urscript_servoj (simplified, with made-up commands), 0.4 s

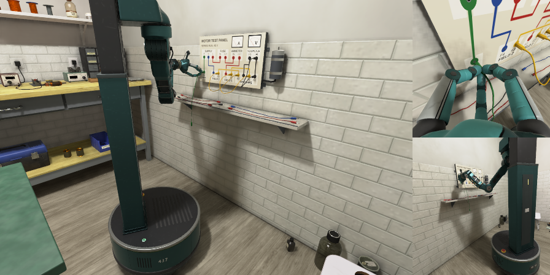R joints -76 35 101 -56 -60 160, 417 461 1011, 93 -7 -35, -24 -86 -45, 4, tips 0 -9 152, 9 5 152, -11 6 153. Torso joints 518. Base. Camera -40 -1054 1133, 30 88 -37, 95 -32 1
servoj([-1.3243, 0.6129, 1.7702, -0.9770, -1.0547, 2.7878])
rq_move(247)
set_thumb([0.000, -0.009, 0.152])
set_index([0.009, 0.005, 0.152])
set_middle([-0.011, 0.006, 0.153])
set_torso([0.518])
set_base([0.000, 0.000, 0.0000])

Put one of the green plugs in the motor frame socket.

servoj([-1.2898, 0.6351, 1.7149, -0.9583, -1.0176, 2.8035])
rq_move(255)
set_thumb([0.000, -0.003, 0.149])
set_index([0.002, 0.001, 0.148])
set_middle([-0.002, 0.001, 0.148])
set_base([0.000, 0.000, 0.0005])
